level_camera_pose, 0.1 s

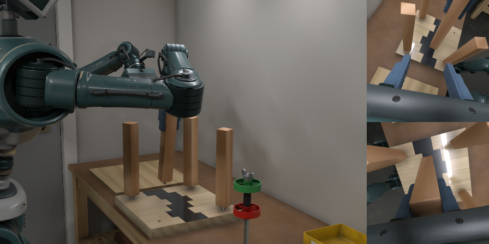R -41 294 1421, -8 99 14, 89 1 45, 34. L -108 250 1604, 39 71 -59, -80 -6 -60, 58. Base. Camera 549, 0 20 98, 100 0 0
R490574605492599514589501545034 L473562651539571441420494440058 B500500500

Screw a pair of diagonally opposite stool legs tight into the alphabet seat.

R490576595497600506589500546000 L478560648533581451423493436058
